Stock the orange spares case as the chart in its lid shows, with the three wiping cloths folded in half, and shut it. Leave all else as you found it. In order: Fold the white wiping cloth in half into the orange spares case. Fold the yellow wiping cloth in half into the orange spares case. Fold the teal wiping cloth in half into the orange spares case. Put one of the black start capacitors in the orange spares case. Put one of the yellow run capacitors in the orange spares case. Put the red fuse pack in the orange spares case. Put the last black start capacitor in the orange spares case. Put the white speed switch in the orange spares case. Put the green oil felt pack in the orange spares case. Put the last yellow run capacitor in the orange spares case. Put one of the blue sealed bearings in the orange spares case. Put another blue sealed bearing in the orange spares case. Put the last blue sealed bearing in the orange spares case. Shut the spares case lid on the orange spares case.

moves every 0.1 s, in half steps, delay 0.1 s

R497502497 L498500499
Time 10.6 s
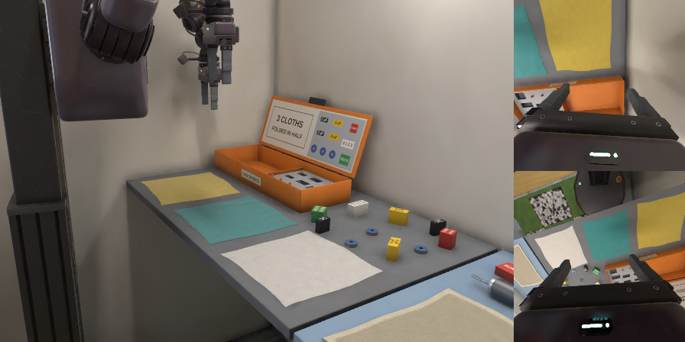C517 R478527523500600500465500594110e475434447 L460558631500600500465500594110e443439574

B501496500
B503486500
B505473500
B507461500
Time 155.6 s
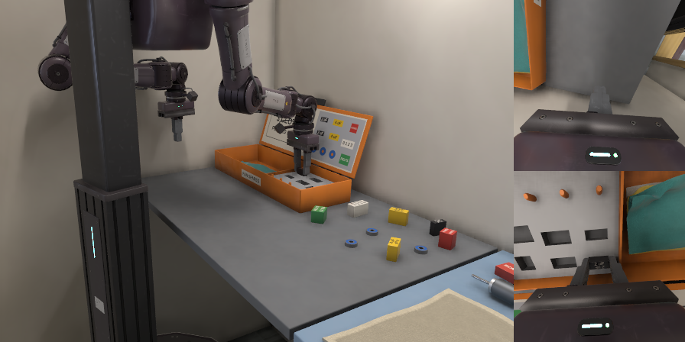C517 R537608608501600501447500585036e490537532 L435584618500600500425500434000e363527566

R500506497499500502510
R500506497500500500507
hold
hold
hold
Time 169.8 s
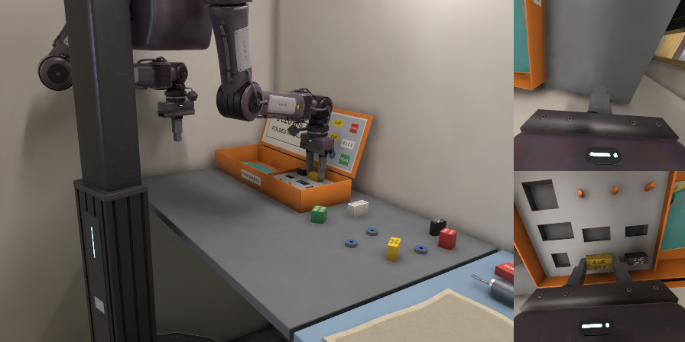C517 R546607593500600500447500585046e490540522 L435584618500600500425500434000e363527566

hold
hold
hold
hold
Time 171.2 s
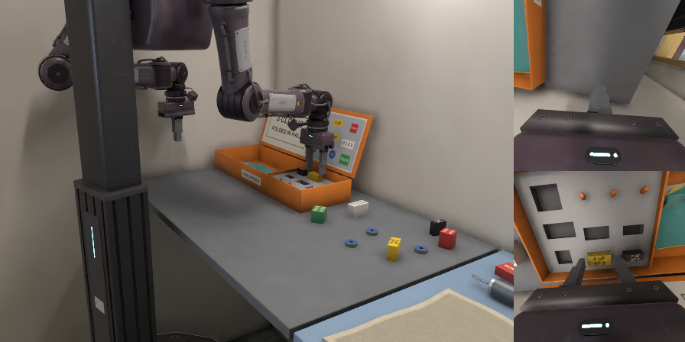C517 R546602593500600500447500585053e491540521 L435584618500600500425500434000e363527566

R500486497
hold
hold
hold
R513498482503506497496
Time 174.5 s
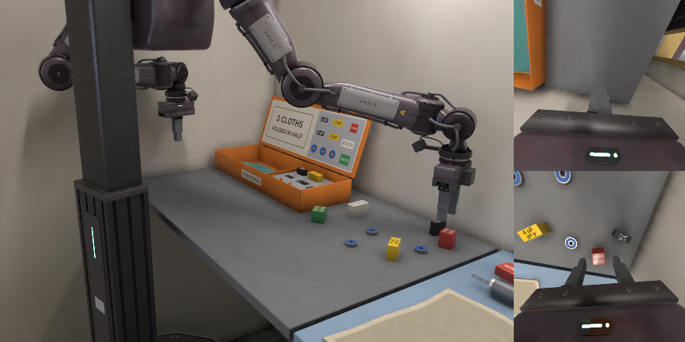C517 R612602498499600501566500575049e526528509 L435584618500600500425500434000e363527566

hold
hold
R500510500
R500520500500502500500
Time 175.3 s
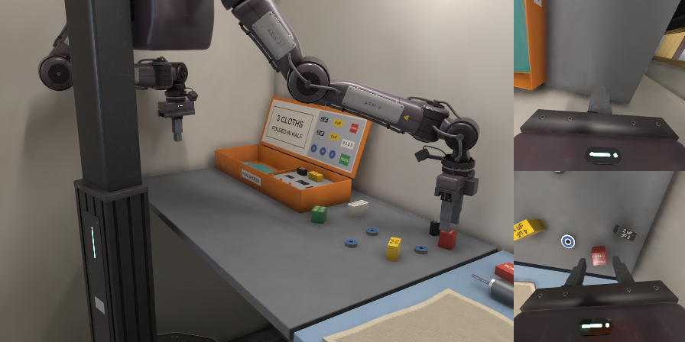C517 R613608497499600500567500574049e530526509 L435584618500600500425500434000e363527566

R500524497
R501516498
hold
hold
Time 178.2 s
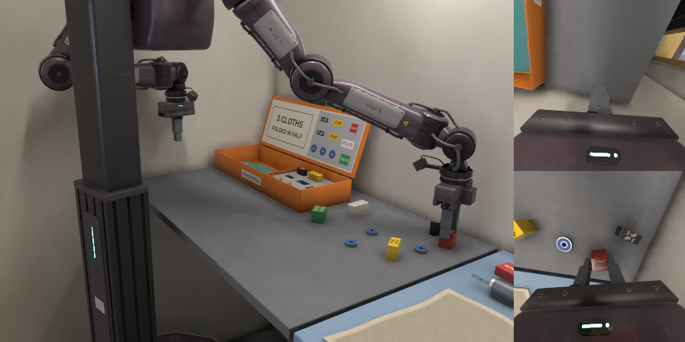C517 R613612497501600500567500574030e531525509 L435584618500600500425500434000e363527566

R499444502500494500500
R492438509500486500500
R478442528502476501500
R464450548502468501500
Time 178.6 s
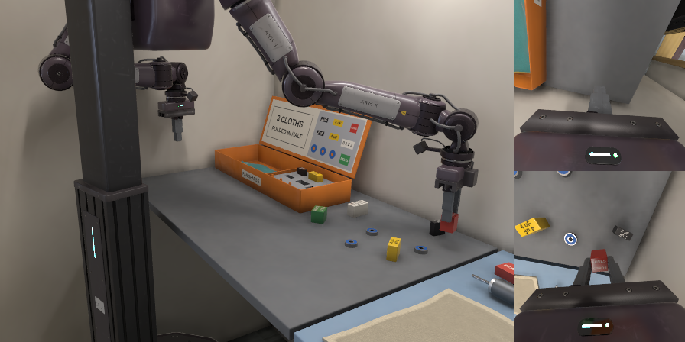C517 R612598499501600500561500579030e523530509 L435584618500600500425500434000e363527566

R457468555500466497500
R458486557498466496500
R456496560498466496500
R455498561498468493500
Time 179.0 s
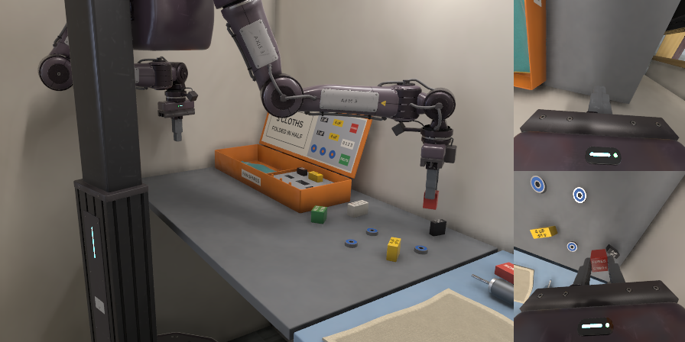C517 R604591510503600499542499591030e513535510 L435584618500600500425500434000e363527566

R455500564499468492500
R453500566498468493500
R452502564500468494500
R453504563501466496500
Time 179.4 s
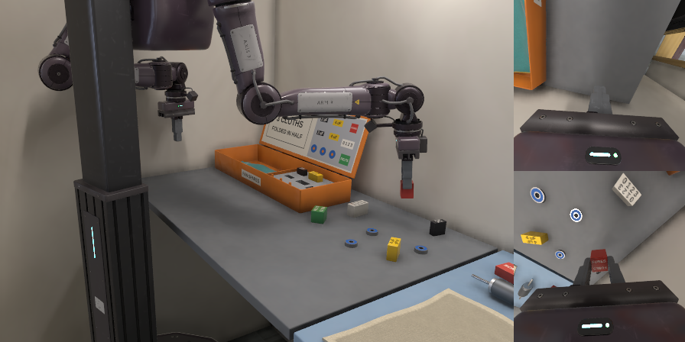C517 R593590525509600499518500598030e500539510 L435584618500600500425500434000e363527566

R455504564501466496500
R453504566500468497500
R452504564500468497500
R452504564501466498500
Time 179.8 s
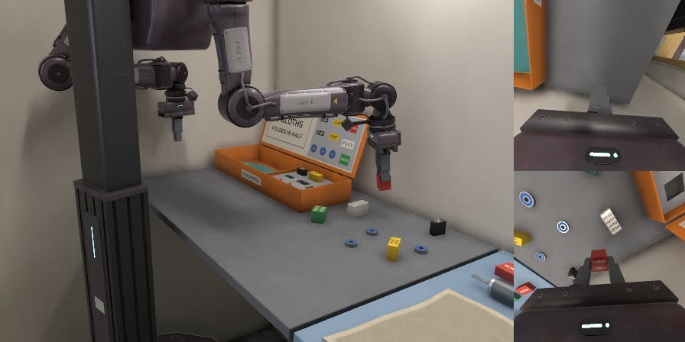C517 R583591540512599501493500600030e491541509 L435584618500600500425500434000e363527566

R453506563501468498500
R452506564500470500500
R451508566500472503500
R452510564500472503500
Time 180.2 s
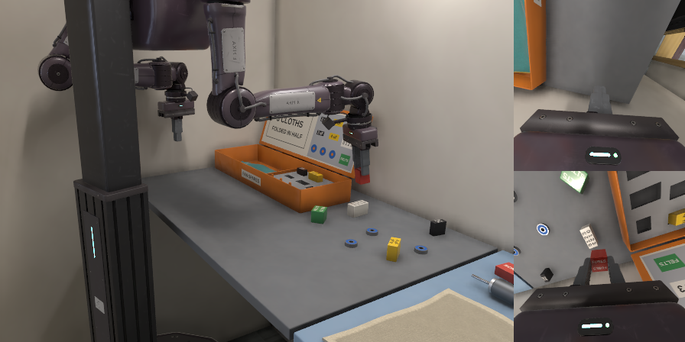C517 R571591555512599504468500595030e486541508 L435584618500600500425500434000e363527566

R450514563499472504500
R453518560498476506500
R458526551496486510500
R464532541494496513500
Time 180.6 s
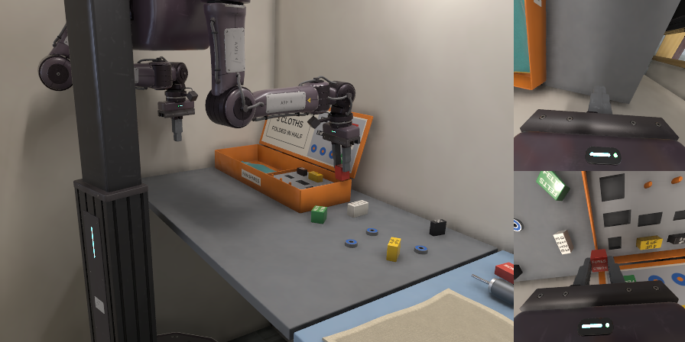C517 R561594570508600505449500586030e486541509 L435584618500600500425500434000e363527566

R477532523495500512500
R492528506498500506500
R498516499
hold
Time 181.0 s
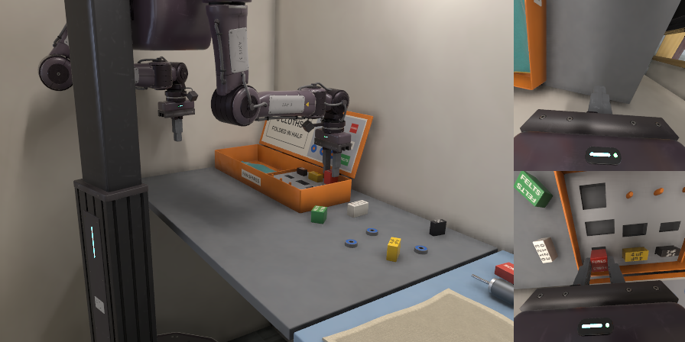C517 R555600576501600501448500585030e488541513 L435584618500600500425500434000e363527566

hold
R500504497
hold
R500504497
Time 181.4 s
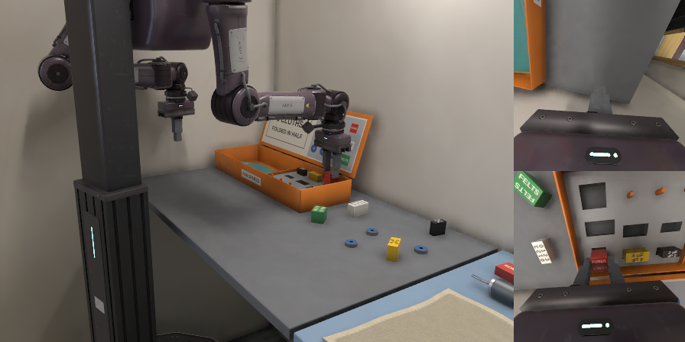C517 R555601576501600501448500585030e488541513 L435584618500600500425500434000e363527566

R500506497
hold
R500504497
R500504497
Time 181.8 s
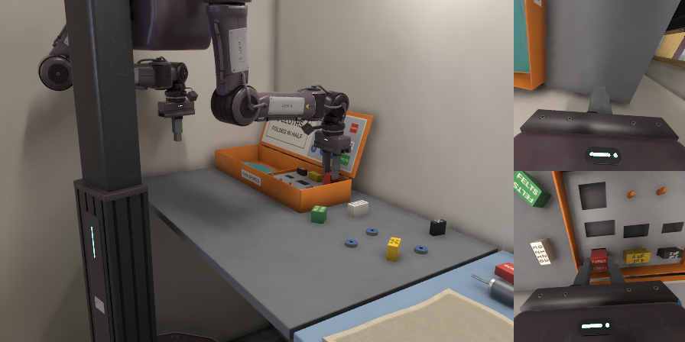C517 R555602576501600501448500585030e488541513 L435584618500600500425500434000e363527566

R500506497
R501508498
R501508498
R500508497
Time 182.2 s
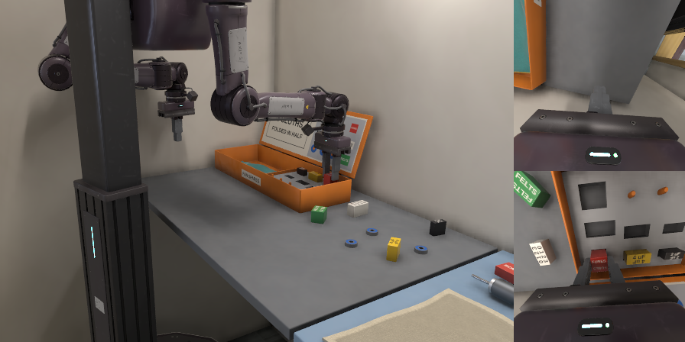C517 R555603576501600501448500585030e488541514 L435584618500600500425500434000e363527566

R500510497
R500512497
R500510497
R500510497
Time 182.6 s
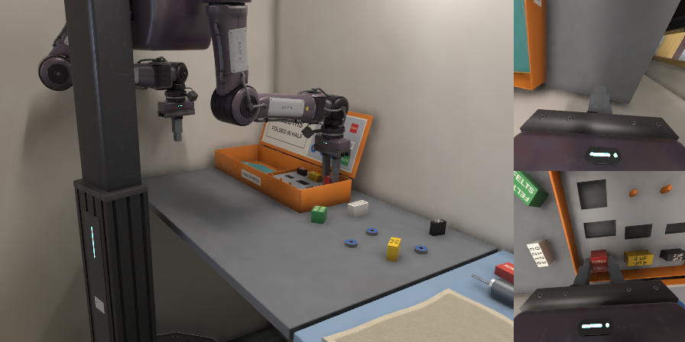C517 R555604576501600501448500585030e488541514 L435584618500600500425500434000e363527566

R500510497
R501508498
R501506498
R500506497
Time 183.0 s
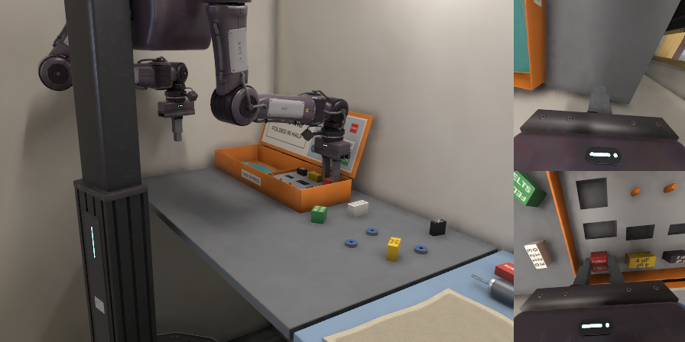C517 R555606576501600501448500585030e488541514 L435584618500600500425500434000e363527566

R500506497
hold
hold
R500502497
hold
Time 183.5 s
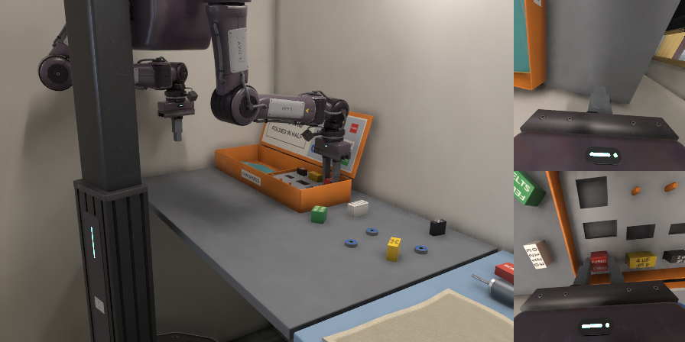C517 R555606576501600501448499585029e488541515 L435584618500600500425500434000e363527566

hold
hold
R500502497500500500507
hold
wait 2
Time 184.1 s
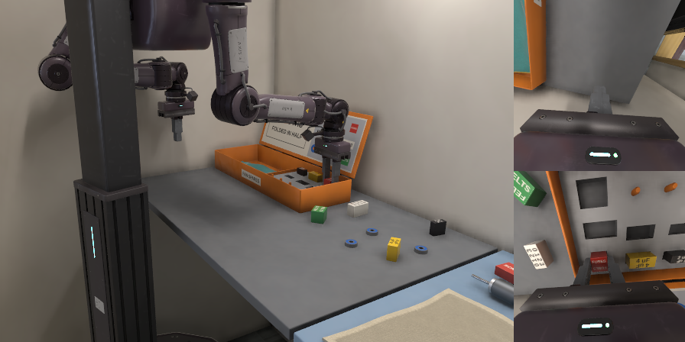C517 R555606576501600501448500585029e488541514 L435584618500600500425500434000e363527566

hold
hold
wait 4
R500498497
R500492497
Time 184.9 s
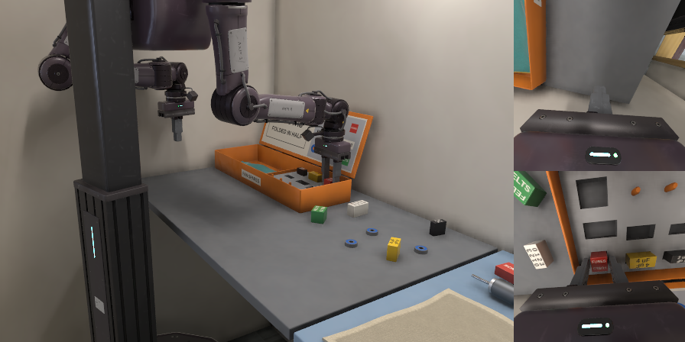C517 R555606576501600501448500585036e488541514 L435584618500600500425500434000e363527566

R500486497
R500482497
R500480497
R500480497
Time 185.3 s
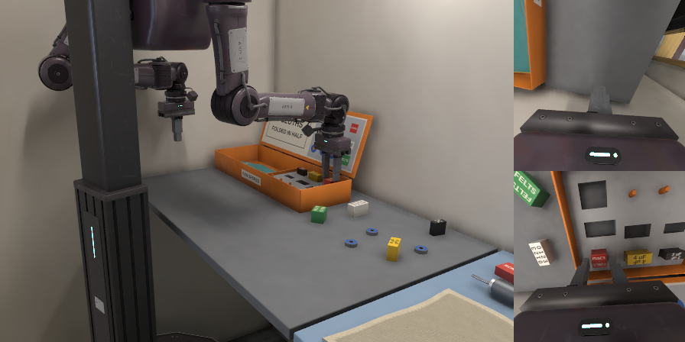C517 R555602576501600501448500585036e488541514 L435584618500600500425500434000e363527566

R500484497
R498492499
hold
R501502498
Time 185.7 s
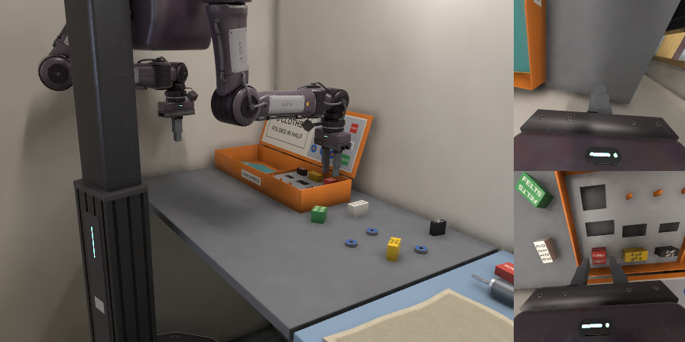C517 R555599576501600501448500585036e488541513 L435584618500600500425500434000e363527566

hold
R507500492501500498497
R520496477504502495500
R536494462505504491500
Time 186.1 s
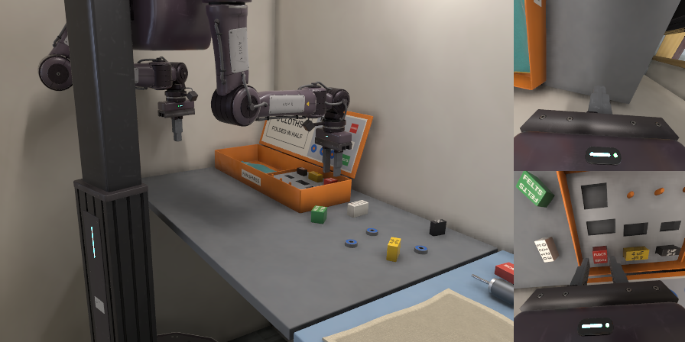C517 R556599575502600501448500585036e488541513 L435584618500600500425500434000e363527566

R550492448506504487500
R562492438508504485500
R564494433506506490500
R561496434502506494500
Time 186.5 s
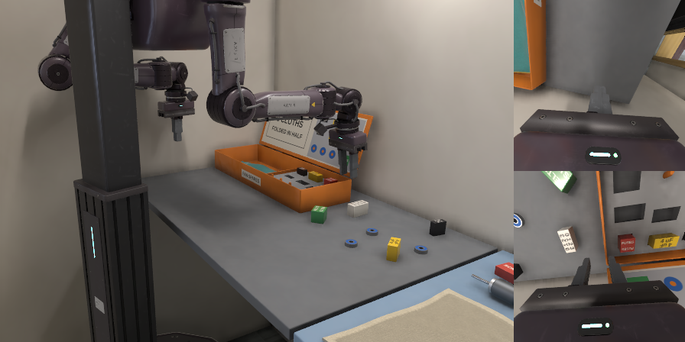C517 R568597563511599506451500587033e486541510 L435584618500600500425500434000e363527566

R564498433501506496500
R564500433501506498500
R561500434501508498500
R562502432501508496500
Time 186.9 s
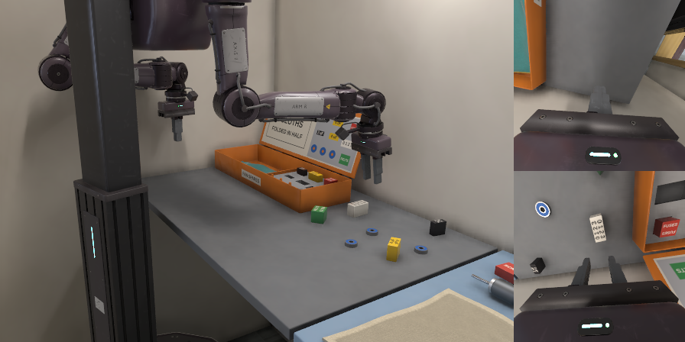C517 R582596549513599507455500589033e489541512 L435584618500600500425500434000e363527566

R563502431501506496500
R563504431502506494500
R562508432504506493500
R562510432504506493500
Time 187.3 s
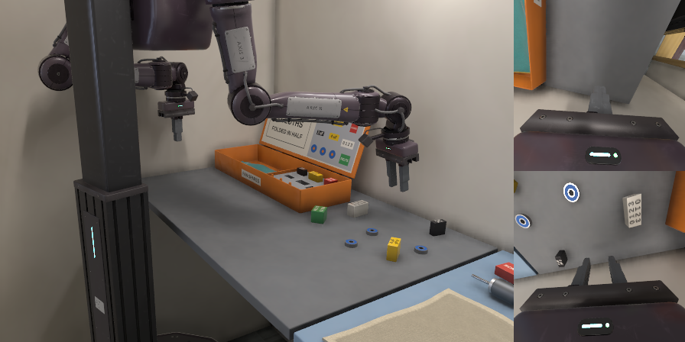C517 R596597534517598508460500592033e496540514 L435584618500600500425500434000e363527566

R562512435502506491500
R558518437502506491500
R550524443
R539524455
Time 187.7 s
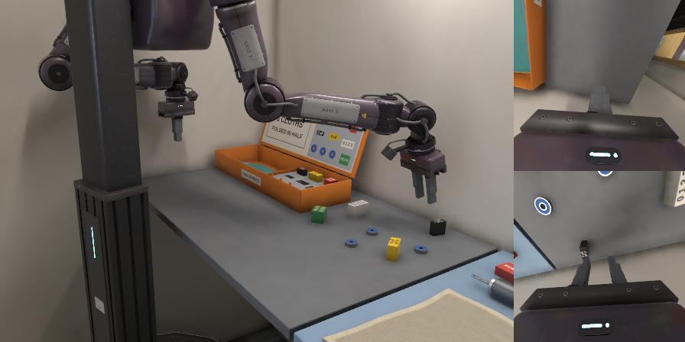C517 R609600520523597509464500593033e505538514 L435584618500600500425500434000e363527566

R529522467501502498500
R517516478
R508508488
hold
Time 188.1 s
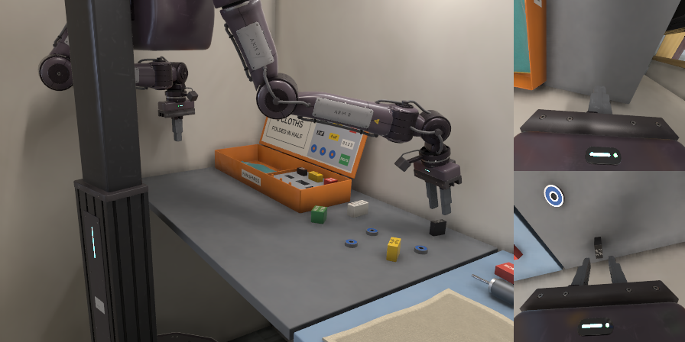C517 R614603514523597510465499594033e512536512 L435584618500600500425500434000e363527566

hold
R498512499
R500522500
R501528498
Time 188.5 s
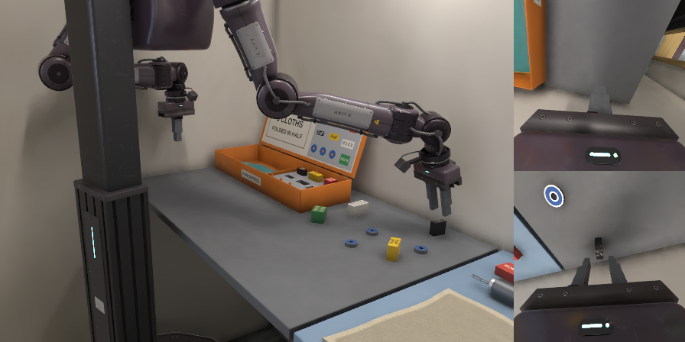C517 R614605514524597509465499594033e512535512 L435584618500600500425500434000e363527566

R500532497498500499500
R500532497
R500528497
R500520497501498498500
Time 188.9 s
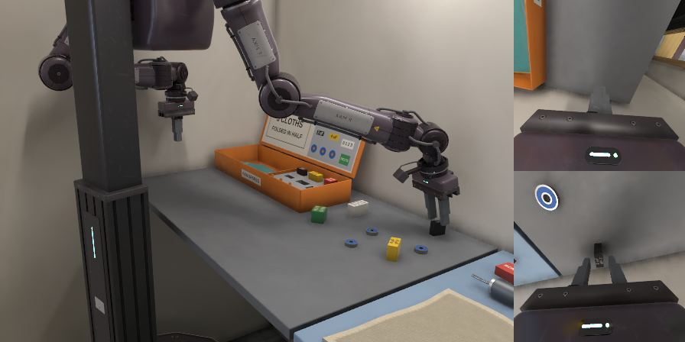C517 R614611515524597509465500594033e514535511 L435584618500600500425500434000e363527566

R500516497
hold
R503504497
hold
hold
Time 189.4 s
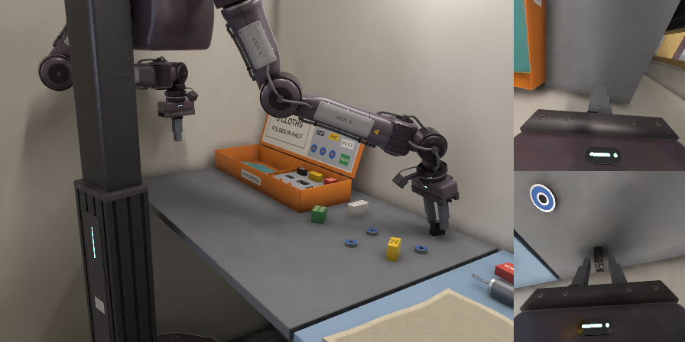C517 R614613514525596509464500593033e514535511 L435584618500600500425500434000e363527566

R500504497500500500496
hold
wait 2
R501502498500500500496
hold
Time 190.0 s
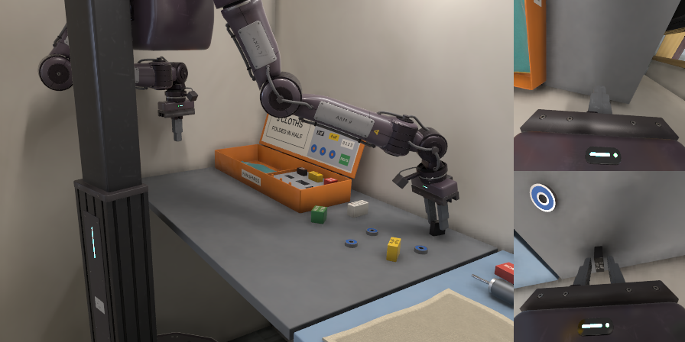C517 R614613515525596509464500593025e514535511 L435584618500600500425500434000e363527566

R500502497500500500496
hold
R500504497500500500496
hold
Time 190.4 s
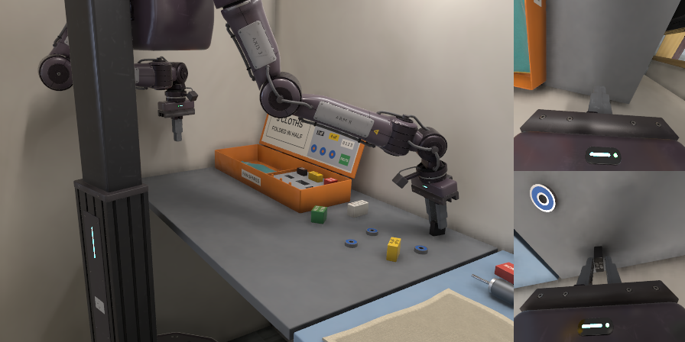C517 R614613515525597509464501593017e514535511 L435584618500600500425500434000e363527566

R503504497502500501496
hold
R500502497500500500496
hold
